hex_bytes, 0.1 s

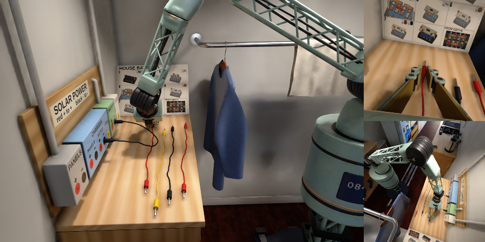R -161 511 1111, -5 64 77, 100 0 6, 14. Base. Camera 541, -1 41 91, 100 2 0

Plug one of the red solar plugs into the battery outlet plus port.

8648087A780B8007F7FFF800800800
